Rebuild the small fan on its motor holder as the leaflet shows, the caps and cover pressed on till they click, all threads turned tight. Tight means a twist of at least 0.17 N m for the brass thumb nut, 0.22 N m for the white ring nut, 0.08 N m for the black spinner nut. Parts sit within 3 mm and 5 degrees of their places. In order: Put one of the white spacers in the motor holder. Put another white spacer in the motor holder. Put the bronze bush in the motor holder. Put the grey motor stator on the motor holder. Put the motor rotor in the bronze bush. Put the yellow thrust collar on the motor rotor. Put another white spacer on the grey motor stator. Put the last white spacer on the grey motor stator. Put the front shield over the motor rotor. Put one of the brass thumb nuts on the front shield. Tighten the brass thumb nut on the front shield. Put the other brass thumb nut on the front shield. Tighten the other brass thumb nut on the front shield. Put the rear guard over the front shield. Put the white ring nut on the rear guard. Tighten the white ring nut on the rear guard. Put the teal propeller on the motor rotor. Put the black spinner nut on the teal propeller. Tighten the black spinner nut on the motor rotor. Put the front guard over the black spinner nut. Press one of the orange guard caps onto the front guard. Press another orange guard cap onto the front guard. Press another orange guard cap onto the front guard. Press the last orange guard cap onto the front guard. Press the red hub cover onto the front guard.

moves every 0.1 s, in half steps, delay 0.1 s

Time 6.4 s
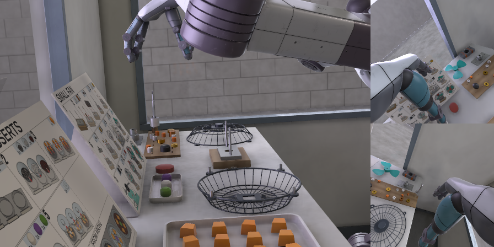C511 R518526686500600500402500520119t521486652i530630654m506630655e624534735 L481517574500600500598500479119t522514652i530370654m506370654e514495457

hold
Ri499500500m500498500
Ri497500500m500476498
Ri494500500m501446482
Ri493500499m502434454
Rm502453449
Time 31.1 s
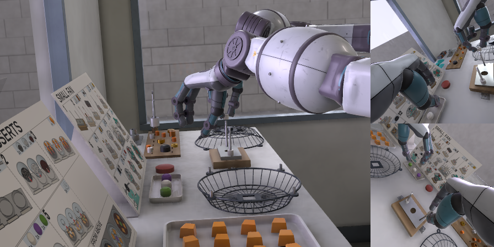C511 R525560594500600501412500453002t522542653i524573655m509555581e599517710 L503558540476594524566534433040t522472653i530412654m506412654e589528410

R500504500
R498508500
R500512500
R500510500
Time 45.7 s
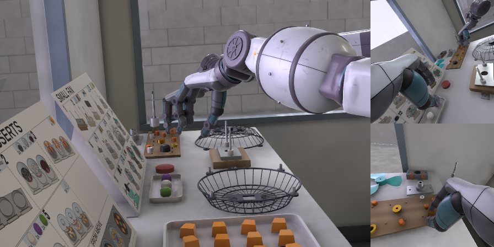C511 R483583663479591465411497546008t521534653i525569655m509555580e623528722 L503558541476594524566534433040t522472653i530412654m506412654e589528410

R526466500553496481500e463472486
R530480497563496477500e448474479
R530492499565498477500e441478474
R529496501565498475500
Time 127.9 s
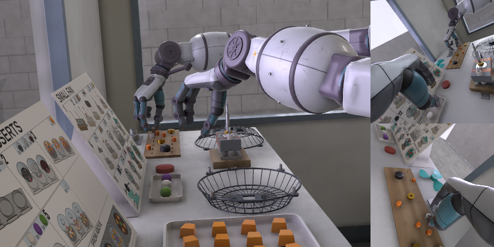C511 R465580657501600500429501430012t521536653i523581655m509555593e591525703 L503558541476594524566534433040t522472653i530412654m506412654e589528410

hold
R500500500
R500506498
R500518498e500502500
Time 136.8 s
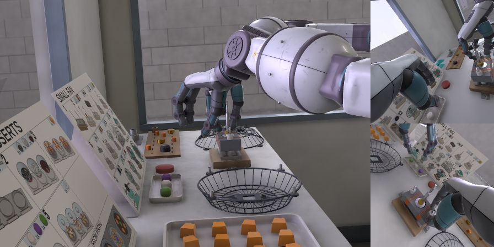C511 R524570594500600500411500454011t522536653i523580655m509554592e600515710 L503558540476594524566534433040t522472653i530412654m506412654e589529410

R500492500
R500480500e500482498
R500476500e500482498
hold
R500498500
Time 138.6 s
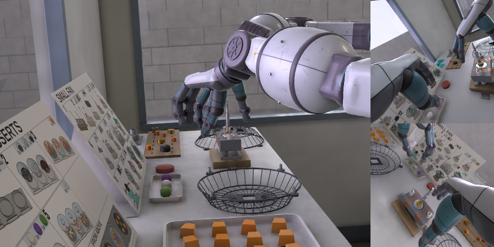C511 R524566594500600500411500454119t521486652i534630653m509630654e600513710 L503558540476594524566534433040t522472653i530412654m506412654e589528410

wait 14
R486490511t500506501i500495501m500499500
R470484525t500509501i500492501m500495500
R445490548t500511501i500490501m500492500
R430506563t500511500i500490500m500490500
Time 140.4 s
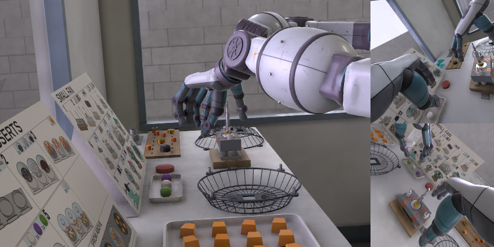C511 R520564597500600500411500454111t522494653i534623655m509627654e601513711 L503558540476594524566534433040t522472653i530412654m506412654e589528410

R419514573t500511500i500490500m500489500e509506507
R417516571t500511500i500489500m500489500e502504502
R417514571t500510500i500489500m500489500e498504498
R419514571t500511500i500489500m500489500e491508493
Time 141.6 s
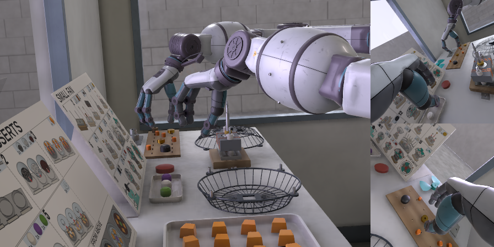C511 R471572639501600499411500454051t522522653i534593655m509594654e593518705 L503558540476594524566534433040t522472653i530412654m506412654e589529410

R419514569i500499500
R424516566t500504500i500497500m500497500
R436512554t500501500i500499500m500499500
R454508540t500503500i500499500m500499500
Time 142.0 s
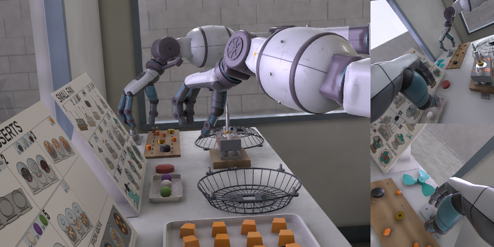C511 R457575651501600500412501453048t521524653i534591655m509592654e586520699 L503558540476594524566534433040t522472653i530412654m506412654e590528410

R475502521t500499500i500501500
R491500508
Rt500499500
hold
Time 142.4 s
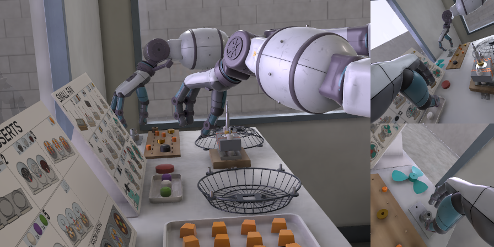C511 R450576656500600500411500453046t521525653i534591655m509591654e582522695 L503558540476594524566534433040t522472653i530412654m506412654e590528410

hold
R500518500e502500502
R500534500
R500540502
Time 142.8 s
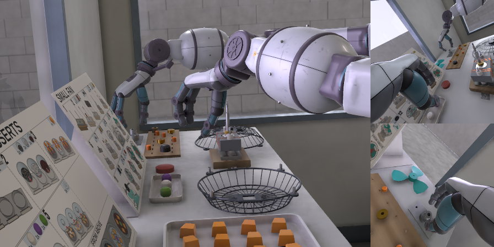C511 R450576656500600500411500454046t521524653i534591655m509591654e582522695 L503558540476594524566534433040t522472653i530412654m506412654e589528410

R500534500
R500532500
R500530500
R500518500
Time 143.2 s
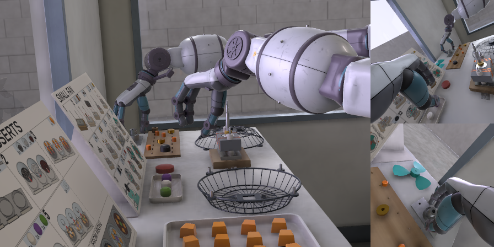C511 R450585657500600500411500454046t521524653i534591655m509591654e582525695 L503558540476594524566534433040t522472653i530412654m506412654e589529410

hold
R500500500
hold
hold
Rt500504500i500496500m500497500
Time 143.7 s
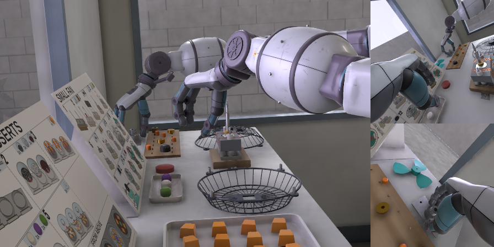C511 R450586657500600500411500454046t521524653i534591655m509591654e582526695 L503558540476594524566534433040t522472653i530412654m506412654e589529410

Rt500505500i500495500m500495500
Rt500505500i500495500m500495500
Rt500504500i500495500m500495500
Rt500504500i500495500m500495500
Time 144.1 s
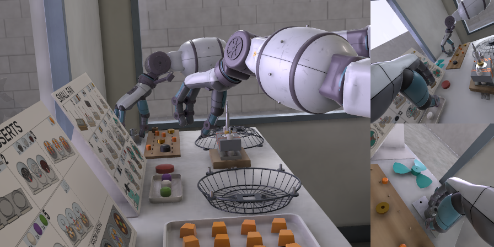C511 R450586657500600500411500454035t521530653i534585655m509586654e582526695 L503558540476594524566534433040t522472653i530412654m506412654e589529410

Rt500504500i500495500m500495500
Rt500505500i500498500m500495500
Rt500505499i500497499m500498499
Rt501516496i499492498m500493497
Rt502527492i498487496m500488495
R500494500t503528491i498486496m500487495
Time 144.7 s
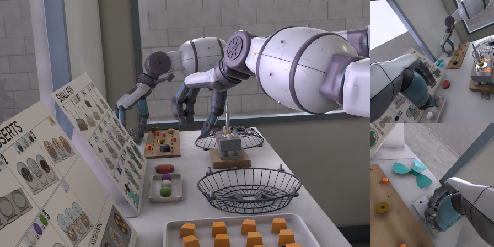C511 R450586657500600500411500454028t522533653i534581655m509582654e582526695 L503558540476594524566534433040t522472653i530412654m506412654e589529410

R500480500t503529491i498485496m499485495
R500464500
R500450500e500474502
R500456498m500486494
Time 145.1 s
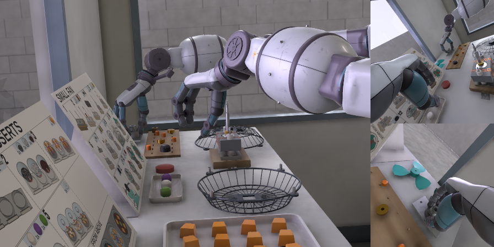C511 R450582657500600500411500454026t522534653i534580655m508581655e582525695 L503558541476594524566534433040t522472653i530412654m506412654e589529410

R500472498
hold
hold
hold
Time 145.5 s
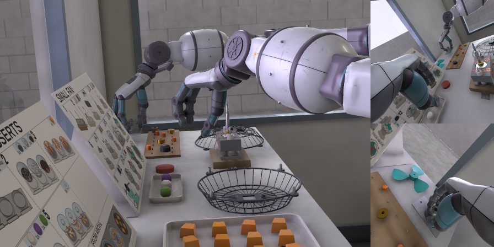C511 R450578656500600500411500454026t522534653i534580655m508581654e582522695 L503558540476594524566534433040t522472653i530412654m506412654e590529410

R514480485
R529460469
R550448447
R568450434e538470534
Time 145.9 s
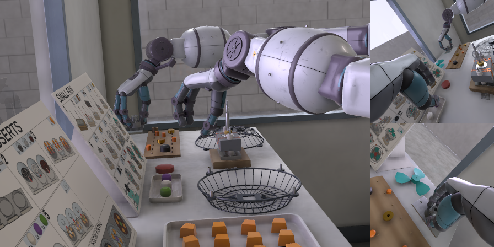C511 R454573653500600500411500454026t522534653i534580655m508581654e584520697 L503558541476594524566534433040t522472653i530412654m506412654e589529410

R578456422e540470534
R578454422e535472528
R578456422e530476523
R578454422e523480518
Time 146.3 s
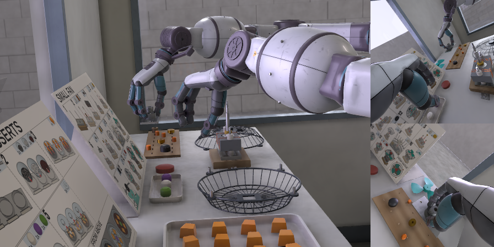C511 R469564638499600501411500454026t522534653i534580655m508581654e591515704 L503558540476594525566534433040t522472653i530412654m506412654e590528410

R578452422e521478515
R579454419e516476509
R577450420e514476508
R578454422498498498500e509478505
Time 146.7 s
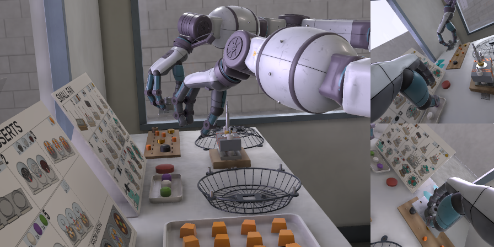C511 R485555622499600501411500454026t522534653i534580655m508581654e596510707 L503558540476594524566534433040t522472653i530412654m506412654e590528410

R576456422e504478501
R575452420e499472496
R577454420
R579452419
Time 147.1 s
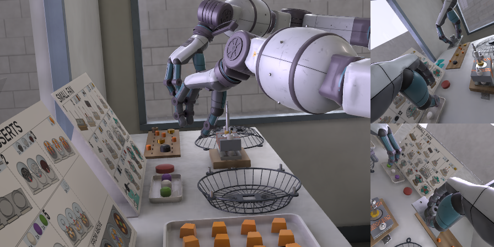C511 R502545605499600500412499453026t522534653i534580655m508581654e597504707 L503558541476594524566534433040t522472653i530412654m506412654e590528410

R578456422
R576456422e485466482
R574468424500500500500e482468481
R571486429e480478481
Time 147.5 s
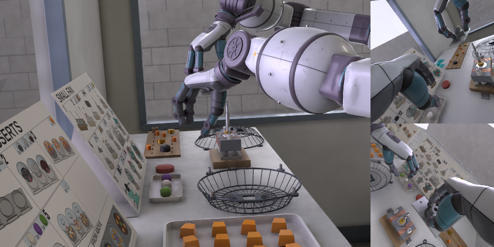C511 R516538591499600500412500453026t522534653i534580655m508581654e595500705 L503558541476594524566534433040t522472653i530412654m506412654e589528410

R548516451e483498487
R524540476e491512497
R507538495e496514499
R500514500e500506502
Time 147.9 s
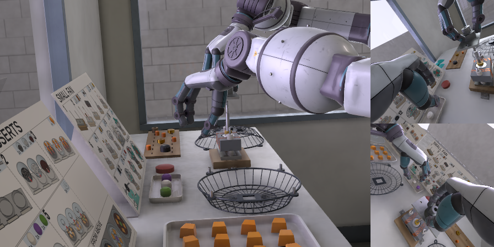C511 R525542583499600500412500453026t522534653i534580655m508581654e592500702 L503558540476594524566534433040t522472653i530412654m506412654e590528410

Re503500504
hold
hold
R500504498
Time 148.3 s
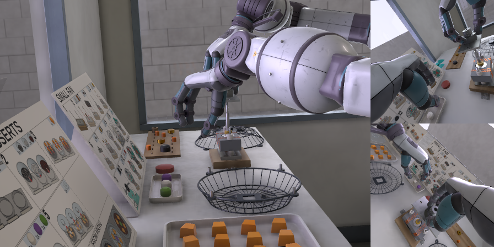C511 R525543583499600500412499453026t522534653i534580655m508581654e592500703 L503558540476594524566534433040t522472653i530412654m506412654e590528410

R502508498500500498500
R502512498
R500514500
R500524500i497485495m500487495
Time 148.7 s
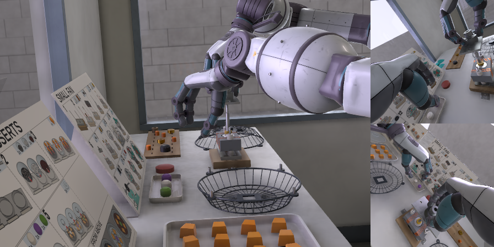C511 R525544583500600500412500453026t522534653i534580655m508581654e592500702 L503558540476594524566534433040t522472653i530412654m506412654e590528410

R500534500
R502540500
R500540500
R500540500e500510502
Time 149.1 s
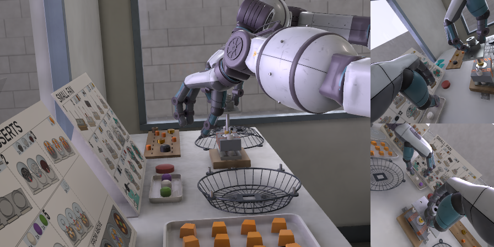C511 R525552583500600500412500453026t522534653i534580655m508581654e591504703 L503558540476594524566534433040t522472653i530412654m506412654e590528410

R500540500e500512502
R500532500
R500522500
hold
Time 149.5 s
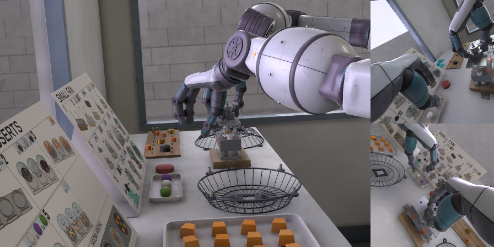C511 R525559583500600500412500453026t522534653i534580655m508581654e591506703 L503558540476594524566534433040t522472653i530412654m506412654e589529410

R502502500
hold
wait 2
R498502502
R498504502
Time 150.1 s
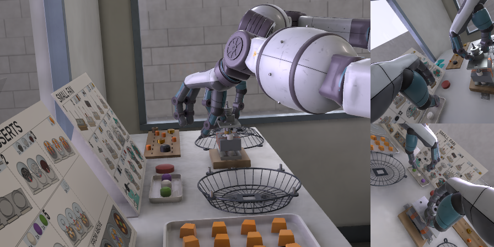C511 R525560583500600500412500453026t522534653i534580655m508581654e591507703 L503558540476594524566534433040t522472653i530412654m506412654e589529410

R498506502
R500506500
hold
hold
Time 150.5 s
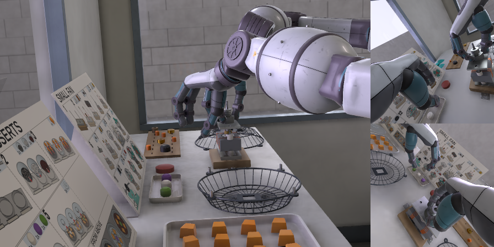C511 R525561583500600500412500453026t522534653i534580655m508581654e591508703 L503558540476594524566534433040t522472653i530412654m506412654e589529410

hold
R500508500502500500500
R500518500
R500520500
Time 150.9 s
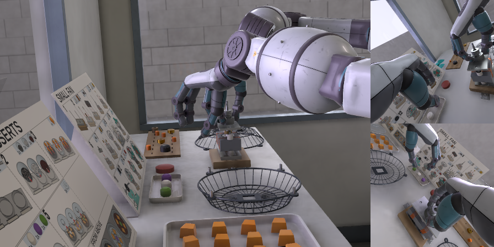C511 R525563583500600501412501453026t522534653i534580655m508581654e591509703 L503558540476594524566534433040t522472653i530412654m506412654e589529410

R500514500
R500506500
hold
hold
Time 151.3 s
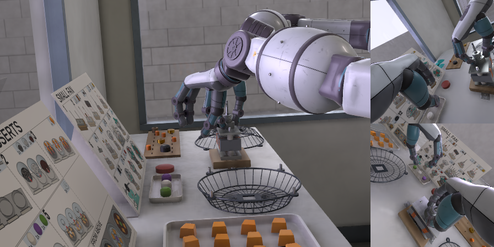C511 R525565583500600501412501453026t522534653i534580655m508581654e591510703 L503558540476594524566534433040t522472653i530412654m506412654e589529410

Rt502515496i498492498m500493498
Rt501500500i500499500m500499500
Rt500499500i500501500m500501500
hold
Rt500500499i500501500m500501500
Ri500501500m500501500
Rt500496500i500505500m500505500
Rt500492500i499510499m500509499
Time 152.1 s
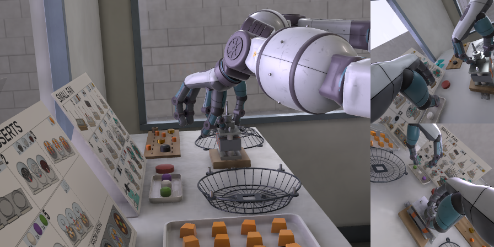C511 R525564583500600501412501453032t522531653i535583655m508584655e591510703 L503558540476594524566534433040t522472653i530412654m506412654e589529410

hold
Rt500497500i499505500m501504500
hold
Ri500499500
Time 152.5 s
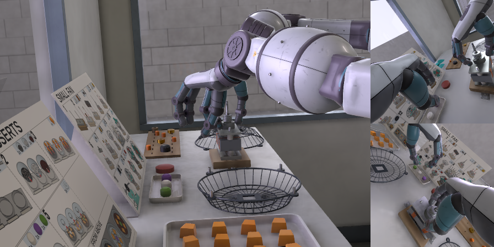C511 R525564583500600501412501453047t522524653i534592654m509592654e591510703 L503558540476594524566534433040t522472653i530412654m506412654e589529410

Ri500499500
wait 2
R500484500
R500468500
R500460500e502474498
R500466500
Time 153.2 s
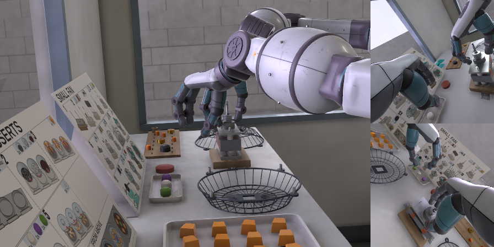C511 R525561583500600501412501453046t522525653i534591654m509592654e591507703 L503558540476594524566534433040t522472653i530412654m506412654e589529410

R500478500
hold
hold
hold
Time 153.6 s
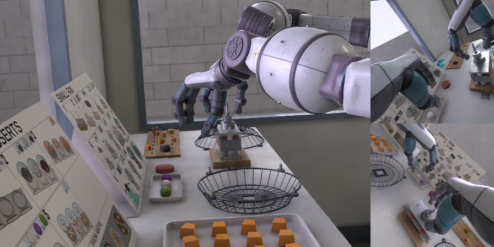C511 R525557583500600501412501453046t522525653i534591654m509592654e591505703 L503558540476594524566534433040t522472653i530412654m506412654e589529410

hold
Rt500499501i500502501m500499500
Rt500491502i498511503m499489496
Rt500478502i495524502m498473475
Rt500471500i493531499m499466452
Rt500472497i493525496m500477447
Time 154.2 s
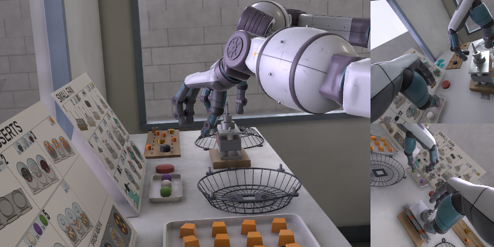C511 R525557583500600501412501453060t522509656i530610657m508570638e591506703 L503558540476594524566534433040t522472653i530412654m506412654e589529410

Rt500483496i493514496m501491467
Ri495505498
Rt500497499m500500496
hold
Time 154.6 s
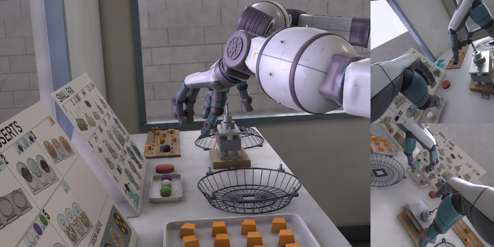C511 R525557583500600501412501453083t522488652i523628654m508554595e591506703 L503558540476594524566534433040t522472653i530412654m506412654e589529410

hold
hold
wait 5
R488494512500492500500t500506501i500499500
R473490529500482500500t500509501i500496501
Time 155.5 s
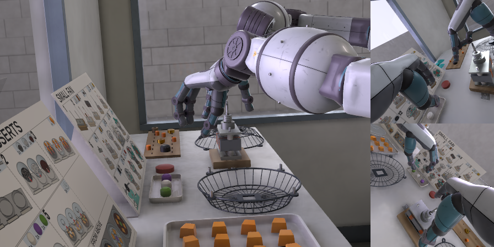C511 R525557583500600501412501453084t522486652i522628653m508554593e591506703 L503558540476594524566534433040t522472653i530412654m506412654e589529410

R449502556500470500500t500511501i500493501
R434520574500460500500t499511501i499494500
R425532584500454498500t499511500i499494499
R423534584498452498500t500511500i500497498e512526510
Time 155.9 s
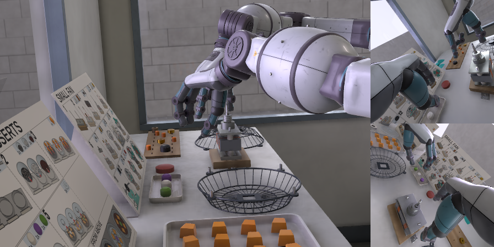C511 R512559596501600501427501431062t521502653i521614657m508554593e596510707 L503558541476594524566534433040t522472653i530412654m506412654e589529410

R423532582498452500500t500511500e503528504
R423532582498452500500t500511500i500497499
R425534582500452500500t500511500i500494500
R423534582500452500500t500510500i500491500
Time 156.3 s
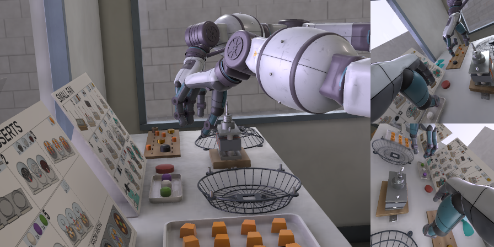C511 R497565612501600500454500411046t521516653i521609655m508554593e594517706 L503558540476594524566534433040t522472653i530412654m506412654e590528410

R423532584500452500500t500509500i500489500
R425532582502452500500t500508500i500489500e445522453
R426532580502454502500t500508500i500489500e438516444
R429534573502456502500t500507500i500490500e432514435
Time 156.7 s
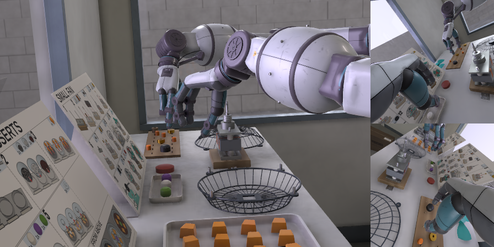C511 R484571627501600499481499402030t521525653i522597655m508554593e587522700 L503558541476594524566534433040t522472653i530412654m506412654e589528410

R448542554502468500500t500502500e450516446
R471546531504482499500t500502500i500494500
R490532512i501496499
R499512504504498501500t501511498i502487498m500500498
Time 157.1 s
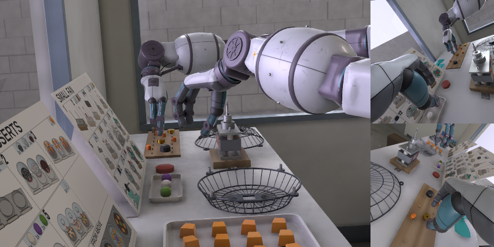C511 R474580636501600499501499400021t521530653i522587655m508554592e577526690 L503558540476594524566534433040t522472653i530412654m506412654e589529410

Rt500502500i500498500m500500501
Rt501507498i501493499m500500499
Rt500496501i499504501m500500501
R498508500m500500501
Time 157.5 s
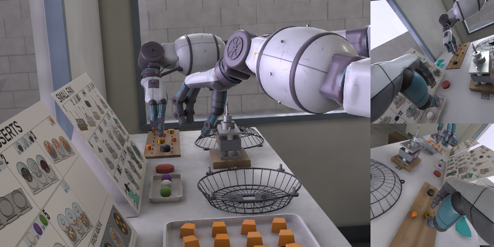C511 R474580636500600500501500400011t522536652i523581654m508554592e577526690 L503558540476594524566534433040t522472653i530412654m506412654e589529410

R498520500
R498530500
R500530500
R500520500
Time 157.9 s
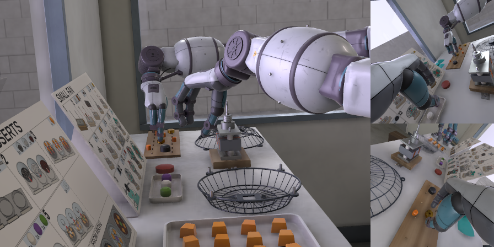C511 R474585637500600500501500400017t522532653i523585655m508554593e577528689 L503558540476594524566534433040t522472653i530412654m506412654e589529410

R500510500
R500502500
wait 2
Rt500503500i500498500
Rt500506500i501495500
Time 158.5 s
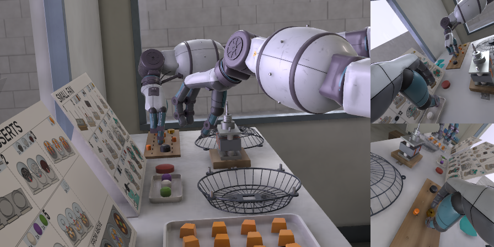C511 R474586637500600500501500400017t522532653i523584655m508554593e577529689 L503558540476594524566534433040t522472653i530412654m506412654e589529410

Rt500506500i501494500
Rt500505500i501494500
Rt500505500i500495500
Rt500501499i500499499
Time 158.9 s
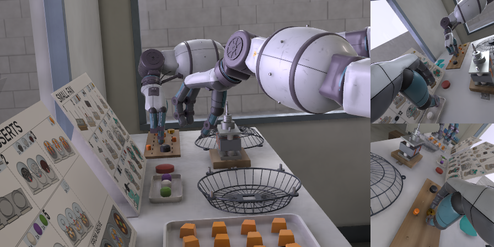C511 R474586637500600500501500400008t522538654i524579655m508554593e577529689 L503558540476594524566534433040t522472653i530412654m506412654e589529410

Rt500506498i500494498m500500498
Rt501511497i502489497m500499496
R500498500t501514496i502486496
R500486500m500500496
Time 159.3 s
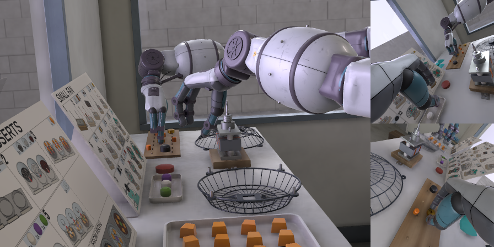C511 R474586637500600500501500400006t522539653i524577655m508554590e577529689 L503558540476594524566534433040t522472653i530412654m506412654e589529410

R500472500t501514496m500500496
R500458500m501500496e496476501
R500454498m500500496
R500466498
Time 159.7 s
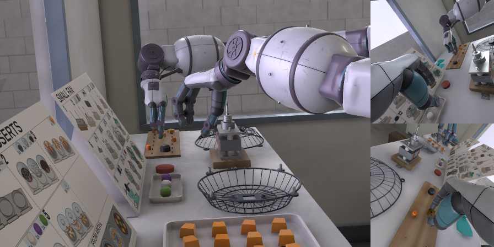C511 R474579637500600500501500400006t521539653i523577655m509554585e577525689 L503558540476594524566534433040t522472653i530412654m506412654e589528410

Rm500500496
hold
Rm500500497
Rm500501498
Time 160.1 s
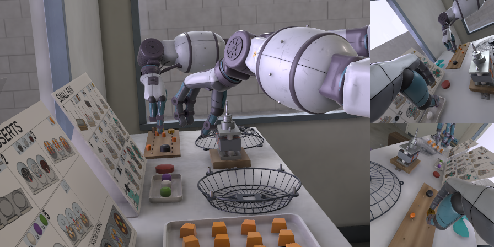C511 R474577636500600500501500400006t521539653i523577655m509554581e577525689 L503558541476594524566534433040t522472653i530412654m506412654e589529410

R507490493500504500500
R521474480500514500500m500502498
R542460462502526500500
R567460444500540502500e566476568
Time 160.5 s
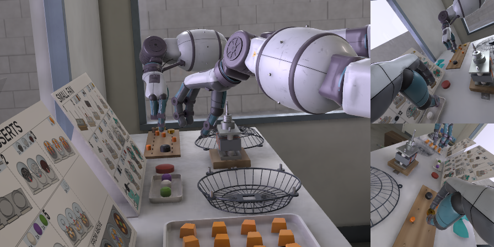C511 R476574634500600501495501400007t521539653i523577655m509556579e578524691 L503558540476594524566534433040t522472653i530412654m506412654e589528410

R583462431498550502500e582472575
R591466427498554500500e576472566
R591464425496552501500e568470553
R588468424496552501500e558470543
